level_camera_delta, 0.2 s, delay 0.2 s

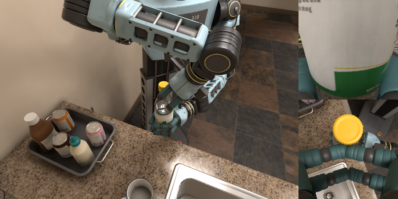R 65 378 348, -31 90 29, 68 0 73, 0, tips 19 -7 106, 19 4 103, -19 5 105, -19 -5 105. L 19 519 336, -84 0 -54, -53 8 84, 7, tips 19 11 131, 19 -12 129, -19 -11 129, -19 9 128. Camera 1608, 0 74 67, 100 0 0

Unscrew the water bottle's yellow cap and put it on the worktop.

R504491497497499497523t500484505i500519508m500518506r500482506 L501500500503501503493t500493498i500504499m500505498r500497499
